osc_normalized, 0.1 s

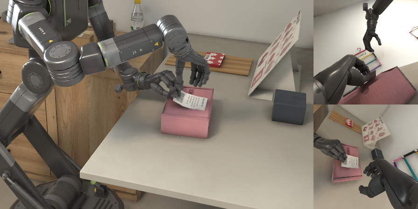R 543 -194 1047, -1 -1 -100, 47 88 -1, 39, tips 15 20 124, 21 75 125, 4 74 126, -13 75 121, -27 77 109. L 480 -78 942, 83 -38 -40, -37 16 -92, 0, tips 14 -42 124, 23 -54 125, 6 -53 125, -10 -43 56, -22 -41 51. Base. Camera 821 -1547 1680, -24 86 -46, 96 28 4

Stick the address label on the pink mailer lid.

[-0.001, 0.081, -0.069, -0.045, 0.044, 0.008, 0.18, 0.000, 0.000, 0.000, 0.000, 0.000, 0.000, 0.000, 0.000, 0.000, 0.000, 0.000, 0.000, 0.000, 0.000, 0.000, 0.000, 0.002, 0.001, 0.000, 0.000, 0.000, 1.00, 0.000, 0.000, 0.000, 0.000, 0.000, 0.000, 0.000, 0.000, 0.000, 0.000, 0.000, 0.000, 0.000, 0.000, 0.000, 0.000, 0.000, 0.000]
